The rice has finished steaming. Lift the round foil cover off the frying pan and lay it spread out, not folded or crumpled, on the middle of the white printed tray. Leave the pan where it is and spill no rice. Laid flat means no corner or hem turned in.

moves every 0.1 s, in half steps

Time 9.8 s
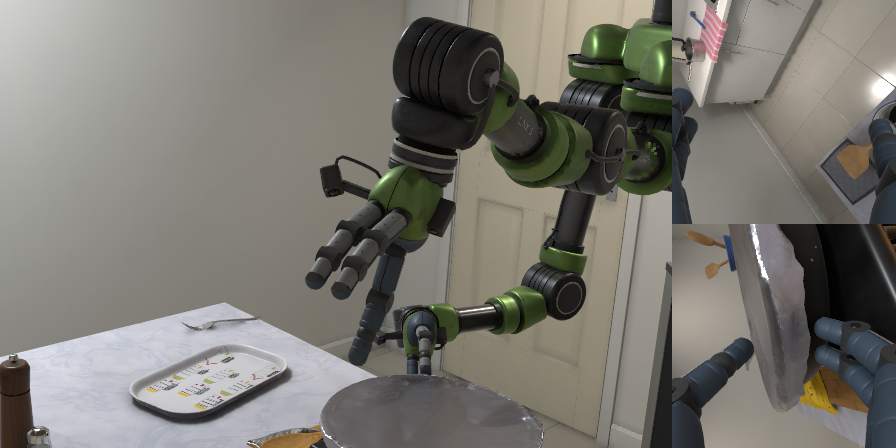C516 R543660595498530405501595530046t500468646i512531647m488531647e620653696 L504571433458570442521570569126t500575645i512426647m488426647e573547519

R501486498491500500500
R502478514487500500500
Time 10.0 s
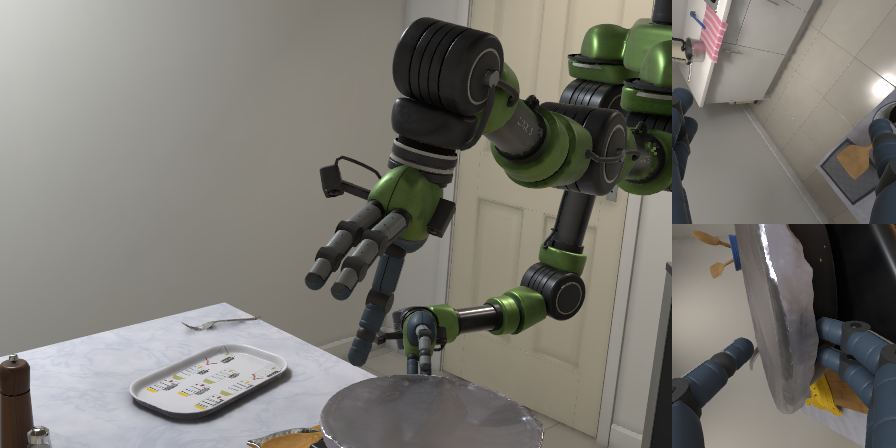C516 R543658595498527404501596527046t500468646i512531647m488531647e619653696 L504571433458570442521570569126t500575645i512426647m488426647e573547519

R502476519482500501500
R503474521479500502500
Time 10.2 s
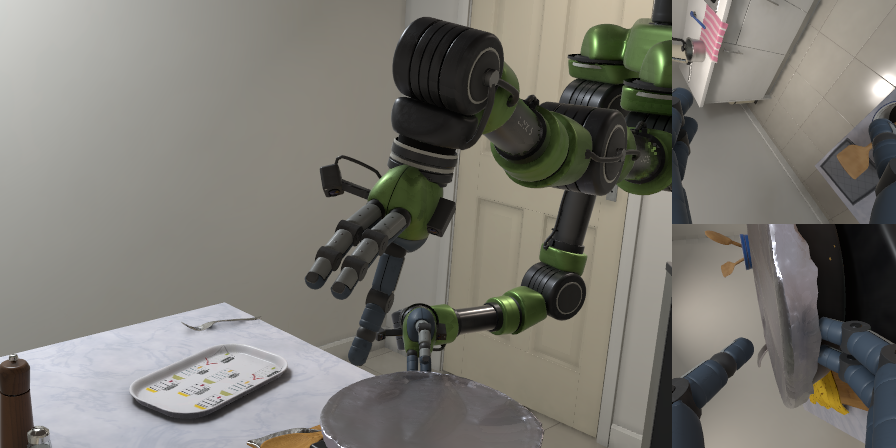C516 R543657596498523403501597523046t500468646i512531647m488531647e620653697 L504571433458570442521570569126t500575645i512426647m488426647e573547519

R503474521482500501500
R503476521482500501500
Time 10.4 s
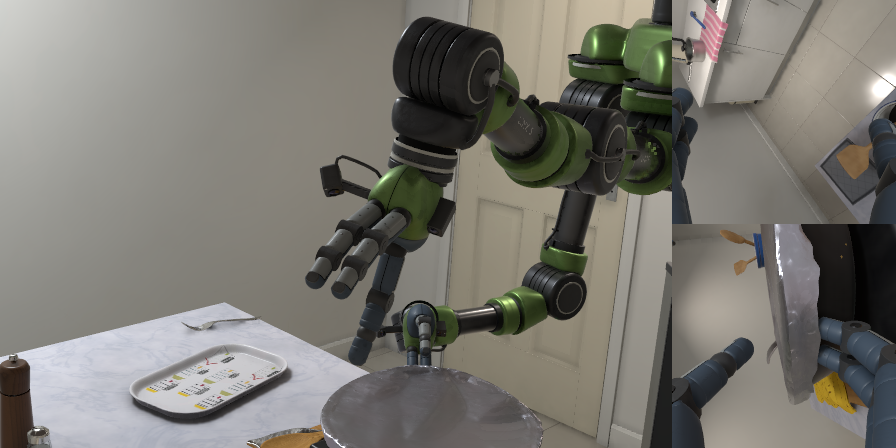C516 R543654598497517402500599517046t500468646i512531647m488531647e620653697 L504571433458570442521570569126t500575645i512426647m488426647e573547519

R503480521480500500500
R501486516
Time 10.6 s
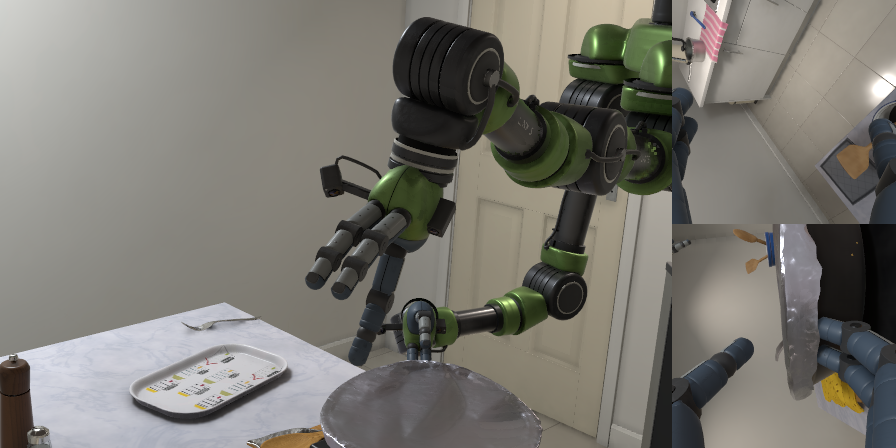C516 R543652600498510401500599510046t500468646i512531647m488531647e621654697 L504571433458570442521570569126t500575645i512426647m488426647e573547519

R502494510493500501500
hold
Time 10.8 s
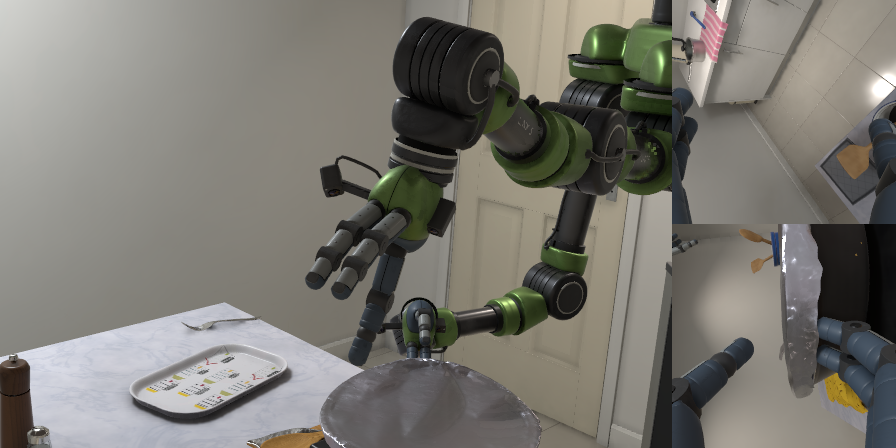C516 R543651601497509400500600509046t500468646i512531647m488531647e621654698 L504571433458570442521570569126t500575645i512426647m488426647e573547519

hold
R502498501
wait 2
